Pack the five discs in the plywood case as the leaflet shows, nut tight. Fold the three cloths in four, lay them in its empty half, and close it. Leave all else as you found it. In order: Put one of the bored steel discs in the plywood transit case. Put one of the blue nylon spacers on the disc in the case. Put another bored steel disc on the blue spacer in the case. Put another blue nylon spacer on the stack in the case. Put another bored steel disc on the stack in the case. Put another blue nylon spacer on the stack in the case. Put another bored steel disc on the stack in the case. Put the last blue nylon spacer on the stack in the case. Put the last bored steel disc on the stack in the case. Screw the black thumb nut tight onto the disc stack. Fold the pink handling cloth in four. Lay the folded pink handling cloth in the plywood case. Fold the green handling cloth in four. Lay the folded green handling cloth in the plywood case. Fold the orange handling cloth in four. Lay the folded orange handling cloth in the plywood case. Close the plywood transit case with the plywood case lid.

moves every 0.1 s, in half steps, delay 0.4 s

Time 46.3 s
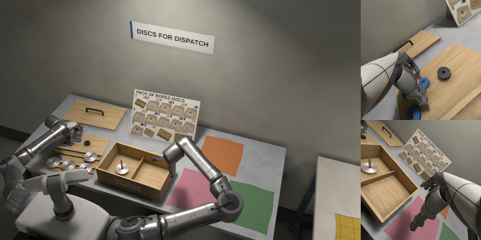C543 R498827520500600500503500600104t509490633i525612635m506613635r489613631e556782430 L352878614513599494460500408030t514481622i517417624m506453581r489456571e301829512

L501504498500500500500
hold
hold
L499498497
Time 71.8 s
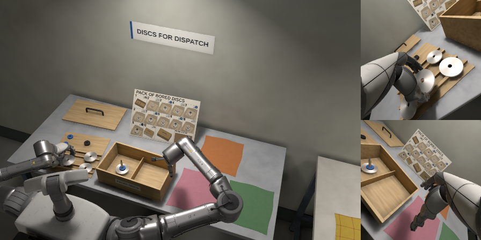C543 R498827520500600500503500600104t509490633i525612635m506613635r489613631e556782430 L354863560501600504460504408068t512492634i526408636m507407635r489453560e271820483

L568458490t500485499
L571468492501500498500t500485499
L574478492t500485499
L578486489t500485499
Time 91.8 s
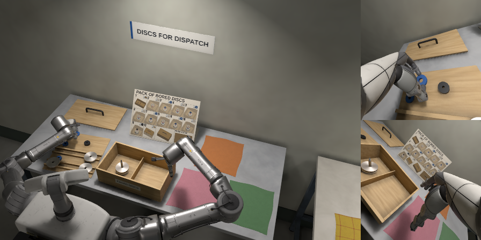C543 R498827520500600500503500600104t509490633i525612635m506613635r489613631e556782430 L357862607517599503514501401018t516474622i518427623m507452570r489455562e299831509

L558472455498530499500
L558472455498530499500
L557474457498530499500e506484513
L558474455498530499500
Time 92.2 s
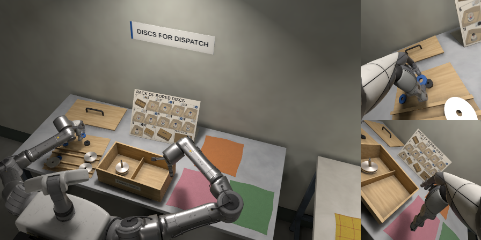C543 R498827520500600500503500600104t509490633i525612635m506613635r489613631e556782430 L370857597517599499493500400018t516474622i518427623m507452570r489455562e299829510

L558474455499528497500
L562480452499526497500
L563486451500516500500
L563490451500506500500
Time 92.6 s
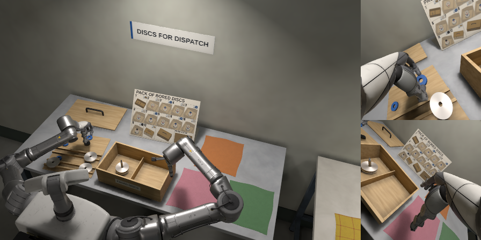C543 R498827520500600500503500600104t509490633i525612635m506613635r489613631e556782430 L382852588516599495472500404018t516474622i518427623m507452570r489455562e300826512

L567494448
L567496448
L568498447
L568498447
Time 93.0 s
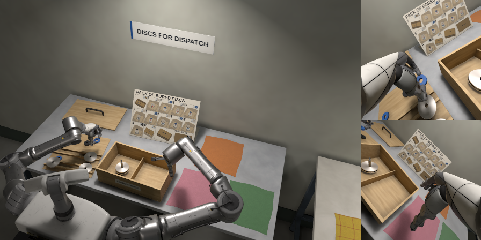C543 R498827520500600500503500600104t509490633i525612635m506613635r489613631e556782430 L395849579516599493460500408018t516474622i518427623m507452570r489455562e304827515

L567498448
L567498448
L567498448
L566500450
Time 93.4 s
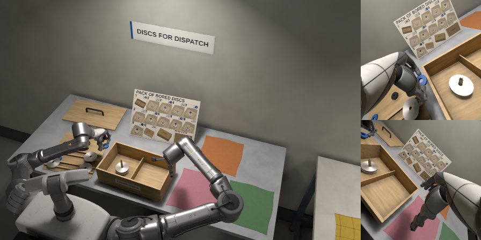C543 R498827520500600500503500600104t509490633i525612635m506613635r489613631e556782430 L410848568516598493460500408018t516474622i518427623m507452570r489455562e314832518

L551514460
L535528472t500495498r500499500
L515536486
L503532495
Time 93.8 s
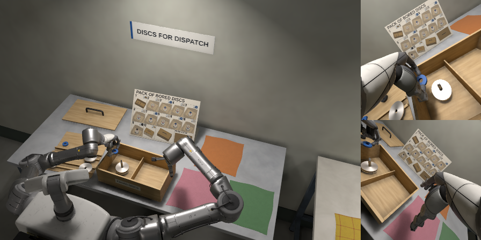C543 R498827520500600500503500600104t509490633i525612635m506613635r489613631e556782430 L425849558516598493460500408018t516474622i518427623m507452570r489455562e326835521

L497518498t500496499
hold
hold
L498498499
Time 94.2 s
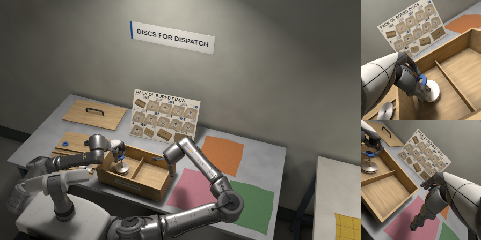C543 R498827520500600500503500600104t509490633i525612635m506613635r489613631e556782430 L430855554516598493460500408018t516473622i517427624m507452570r489454562e330840519

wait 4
L497498498
hold
hold
hold
L498500499
L498502499
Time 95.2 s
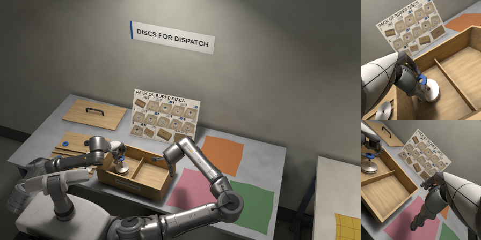C543 R498827520500600500503500600104t509490633i525612635m506613635r489613631e556782430 L429856554516598493460500408018t516473622i517427624m507452570r489454562e329840519

L497504498e496496502
L498506496
L498506496
L498508496
L498510499
